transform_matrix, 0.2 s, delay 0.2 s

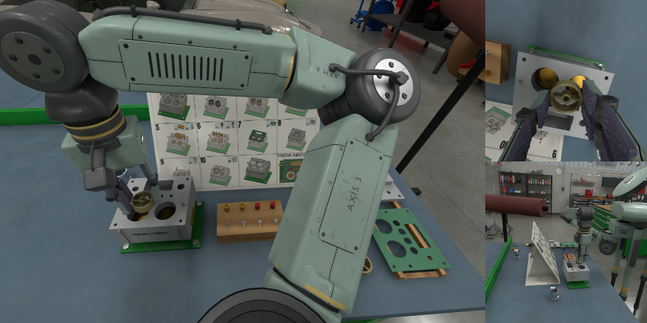R 415 247 1008, 0 0 -100, -49 87 -1, 38. Base. Head 13 45. Camera 236 18 1318, 69 15 -70, 22 -98 0
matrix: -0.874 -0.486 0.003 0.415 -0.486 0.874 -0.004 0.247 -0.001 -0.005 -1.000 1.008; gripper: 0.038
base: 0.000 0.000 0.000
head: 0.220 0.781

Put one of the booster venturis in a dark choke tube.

matrix: -0.904 -0.428 0.001 0.407 -0.428 0.904 -0.003 0.265 0.000 -0.003 -1.000 0.991; gripper: 0.033
